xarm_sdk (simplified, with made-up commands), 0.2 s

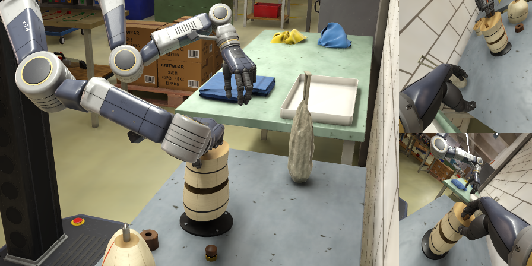R 531 -214 198, -6 47 -88, -12 87 48, 24, tips 15 28 124, 24 64 124, 6 70 126, -10 43 56, -22 42 51. L 511 160 210, 6 -6 -100, -69 71 -9, 66, tips 15 -6 124, 24 -87 126, 6 -87 125, -10 -40 66, -21 -39 60. Base. Camera 844 -1123 659, -30 87 -39, 95 33 0
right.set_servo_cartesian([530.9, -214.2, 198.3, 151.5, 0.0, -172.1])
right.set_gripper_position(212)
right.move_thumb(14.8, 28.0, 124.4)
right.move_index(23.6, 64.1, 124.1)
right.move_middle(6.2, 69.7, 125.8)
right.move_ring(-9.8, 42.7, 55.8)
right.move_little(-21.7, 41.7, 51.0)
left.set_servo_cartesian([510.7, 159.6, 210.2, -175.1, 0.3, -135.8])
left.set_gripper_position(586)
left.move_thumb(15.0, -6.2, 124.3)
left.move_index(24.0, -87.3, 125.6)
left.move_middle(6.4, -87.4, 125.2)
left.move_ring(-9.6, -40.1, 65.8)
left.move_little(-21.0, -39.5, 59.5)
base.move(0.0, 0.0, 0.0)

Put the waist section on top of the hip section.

right.set_servo_cartesian([530.8, -214.6, 191.3, 151.5, 0.0, -172.1])
right.set_gripper_position(83)
right.move_thumb(15.7, 41.2, 121.2)
right.move_index(23.1, 61.8, 123.5)
right.move_middle(6.2, 59.6, 122.3)
right.move_ring(-10.0, 42.2, 56.1)
right.move_little(-21.2, 41.3, 51.2)
left.set_servo_cartesian([510.7, 159.6, 210.2, -175.0, 0.3, -135.8])
left.set_gripper_position(588)
left.move_thumb(15.0, -6.1, 124.3)
left.move_index(24.1, -87.7, 125.7)
left.move_middle(6.3, -87.9, 125.2)
left.move_ring(-9.6, -40.0, 65.8)
left.move_little(-20.8, -39.5, 59.5)
